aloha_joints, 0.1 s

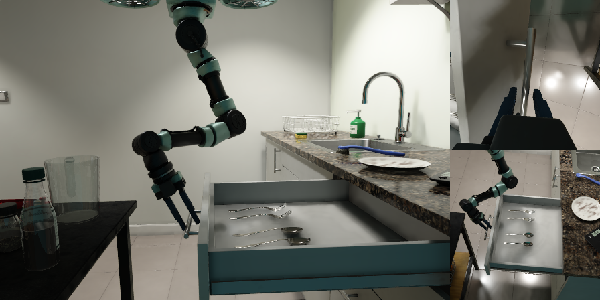R joints -83 27 136 109 -2 -110 -50, 274 -27 34, 2 43 -90, -6 -90 -43, 28. Torso joints 712. Camera 1090 -11 340, -99 10 -13, 11 99 -2
[-1.446, 0.466, 2.374, 1.902, -0.042, -1.912, -0.872, 0.35, 0.712]

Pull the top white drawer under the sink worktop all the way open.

[-1.434, 0.466, 2.372, 1.949, -0.030, -1.940, -0.880, 0.35, 0.712]
